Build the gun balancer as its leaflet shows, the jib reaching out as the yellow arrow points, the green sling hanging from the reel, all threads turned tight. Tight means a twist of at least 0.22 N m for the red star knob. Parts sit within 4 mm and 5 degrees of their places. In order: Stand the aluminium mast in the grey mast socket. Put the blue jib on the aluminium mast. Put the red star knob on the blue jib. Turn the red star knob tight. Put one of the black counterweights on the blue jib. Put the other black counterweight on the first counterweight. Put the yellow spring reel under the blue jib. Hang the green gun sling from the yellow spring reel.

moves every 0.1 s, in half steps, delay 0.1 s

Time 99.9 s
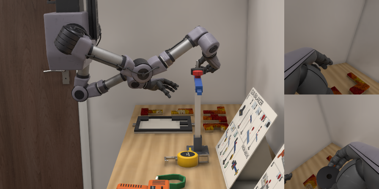C513 R572584764456571555586514550045t515516624i523576625m505576625r488543556l472540551e499581725 L538628816580557481463522410096t515512623i526395624m505394625r484394622l460398603e414628827

R513402459485506482500
R511400462488506481500
R509396466491508481500
R507398472494508483500
R504412481495506488500
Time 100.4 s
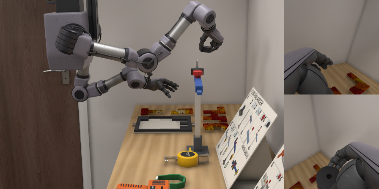C513 R576558754473583549590504543045t516516624i523576625m505576625r488543556l472541551e504569723 L538628816580558481463522410096t515512623i526395624m505394625r484394622l460398603e414628827

R503430490496504491500
R502462497
hold
hold
hold
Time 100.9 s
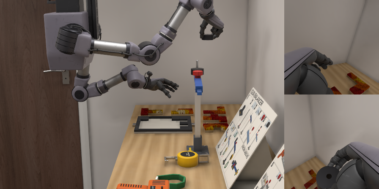C513 R576549753478585548591501541045t516516624i523576625m505576625r488543556l472541551e506563722 L538628816580558481463522410096t515512623i526395624m505394625r484394622l460398603e414628827

B498493500
B494481500
R500498496 B491468500
B488457500
B486449501
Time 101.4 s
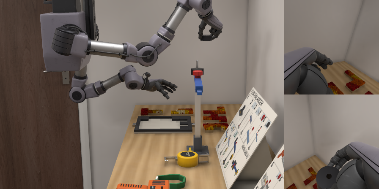C513 R572549741478585548591501541045t516516624i523576625m505576625r488543556l472541551e502563710 L534628804580558481463522410096t515512623i526395624m505394625r484394622l460398603e410628815

B485443501
B484439501
B484442500
B485445500
B487452500
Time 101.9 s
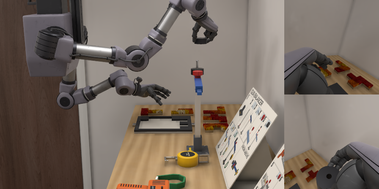C513 R561549711478585548591501541045t516516624i523576625m505576625r488543556l472541551e492563680 L523628773580558481463522410096t515512623i526395624m505394625r484394622l460398603e400628785

B490462501
B493475500
B496488500
hold
hold
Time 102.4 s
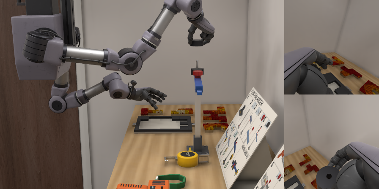C513 R557549699478585548591501541045t516516624i523576625m505576625r488543556l472541551e487563668 L519628762580558482463522410096t515512623i526395624m505394625r484394622l460398603e395628773

hold
hold
hold
hold
R501522498
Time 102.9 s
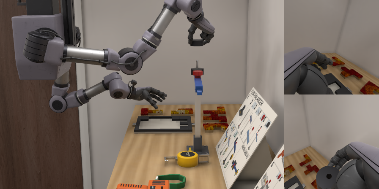C513 R557549700478585548591501541045t516516624i523576625m505576625r488543556l472541551e487563669 L519628762580558482463522410096t515512623i526395624m505394625r484394622l460398603e395628773

R501546498
R501556498
R501548498
R501530498t504543485
hold
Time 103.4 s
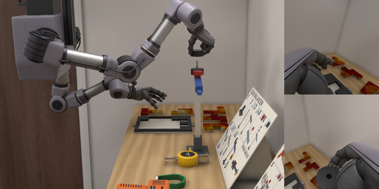C513 R557561699478585548591501541045t516516625i523576625m505576625r488543556l472541551e485572670 L519628762580558482463522410096t515512623i526395624m505394625r484394622l460398603e395628773

hold
hold
hold
R503506499
R503514499
R501520498
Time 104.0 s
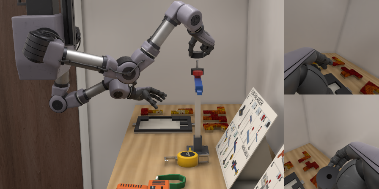C513 R558562699477585548591501541045t515516624i523576625m505576625r488543556l472541551e484573670 L519628762580558482463522410096t515512623i526395624m505394625r484394622l460398603e395628773

R501524498
R501534498
R500540500
R500532500
R500522500
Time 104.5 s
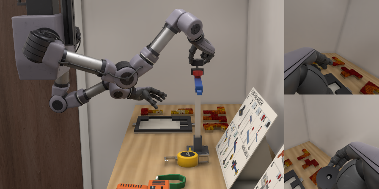C513 R558571699477585548591501541045t515516624i523576625m505576625r488543556l472541551e482579670 L519628762580558482463522410096t515512623i526395624m505394625r484394622l460398603e395628773

R503508499
hold
hold
hold
R500502500500502500500t503523495i499488498m500488497
Rt500499500i500499500m500499500
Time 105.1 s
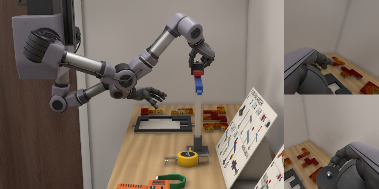C513 R558573699478585548591501541045t515516624i523576625m505576625r488543556l472541551e481580670 L519628762580558482463522410096t515512623i526395624m505394625r484394622l460398603e395628773

Ri500501500m500501500
hold
Rt500501500i500501500m500501500
R498496499t500501500i500501500m500501500
R503472495t500496500i500505500m500505500
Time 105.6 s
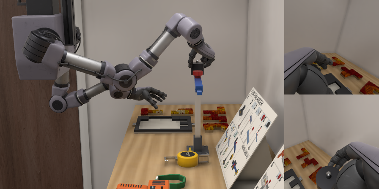C513 R558573699478585548591501540050t515513625i523579626m505578626r488543556l472541551e481580670 L519628762580558482463522410096t515512623i526395624m505394625r484394622l460398603e395628773

R507444488t500493500i501509500m500509500r500498504l500498504
R510430483t500492500i501511500m500511500r500497506l500499504
R511434478501500498500t500492500i501510500m500510500r500497507l500499504
R515454451496504491500t500492500i501509500m500510500r500499506l500499504
R521476422492508482500t500491500i501509500m500510500l500499504
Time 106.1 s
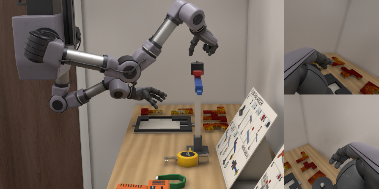C513 R561558692481586548592499540075t515503625i525593626m505592626r489540564l473539556e487570664 L519628762580557482463522410096t515512623i526395624m505394625r484394622l460398603e395628773

R522498404488510477500t500490500i501509500m500511500l500499503
R519512397487510476500t500490499i501510499m500510500r500500501l500499502
R511522395484508476500t500492499
R506524396481508477500
R500526398478508478500i500501500
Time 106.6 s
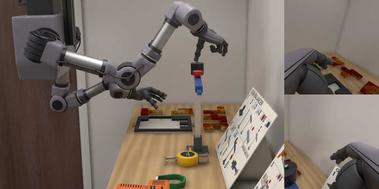C513 R566561664504593536593483533096t515489623i526604625m505606626r489540566l473537559e486577650 L519628762580558481463522410096t515512623i526395624m505394625r484394622l460398603e395628774

R495528399477506480500
R487530397475504480500
R482530401475504483500
R478532403471504485500
R473534405470502487500
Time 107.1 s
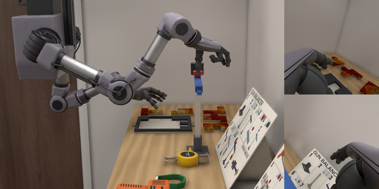C513 R563569636522597513591475534096t515489623i526605625m505606626r489540566l473537559e479588636 L519628762580558481463522410096t515512623i526395624m505394625r484394622l460398603e395628774

R467538406468500491500
R463544410467498492500
R457552416465496496500
R454558424468494499500
R453570435471490506500
